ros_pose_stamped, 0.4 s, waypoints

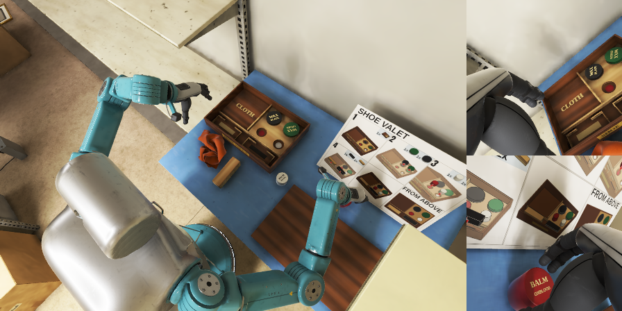R 620 -426 44, 0 0 -100, 64 -77 0, 61, tips 15 9 124, 21 85 125, 4 85 125. L 500 132 326, 0 0 -100, -100 0 0, 96, tips 15 12 123, 21 -106 124, 4 -106 125. Base. Camera 249 -313 987, 26 33 -91, 61 -78 -11
right_pose: {position: {x: 0.6199, y: -0.4261, z: 0.0441}, orientation: {x: -0.939, y: -0.343, z: 0.001, w: 0.002}}
right_gripper: {position: 0.0614}
right_thumb: {thumb_x: 0.0149, thumb_y: 0.0087, thumb_z: 0.1244}
right_index: {index_x: 0.0209, index_y: 0.0850, index_z: 0.1254}
right_middle: {middle_x: 0.0043, middle_y: 0.0852, middle_z: 0.1252}
left_pose: {position: {x: 0.4997, y: 0.1323, z: 0.3262}, orientation: {x: -0.707, y: 0.707, z: 0.000, w: 0.000}}
left_gripper: {position: 0.0960}
left_thumb: {thumb_x: 0.0152, thumb_y: 0.0119, thumb_z: 0.1231}
left_index: {index_x: 0.0212, index_y: -0.1056, index_z: 0.1242}
left_middle: {middle_x: 0.0041, middle_y: -0.1062, middle_z: 0.1253}
base: {forward: 0.0000, left: 0.0000, turn_left: 0.000}

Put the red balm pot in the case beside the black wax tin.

right_pose: {position: {x: 0.6199, y: -0.4265, z: 0.0389}, orientation: {x: -0.939, y: -0.343, z: 0.001, w: 0.002}}
right_gripper: {position: 0.0488}
right_thumb: {thumb_x: 0.0149, thumb_y: 0.0167, thumb_z: 0.1244}
right_index: {index_x: 0.0209, index_y: 0.0770, index_z: 0.1254}
right_middle: {middle_x: 0.0043, middle_y: 0.0772, middle_z: 0.1252}
left_pose: {position: {x: 0.4997, y: 0.1324, z: 0.3262}, orientation: {x: -0.707, y: 0.707, z: 0.000, w: 0.000}}
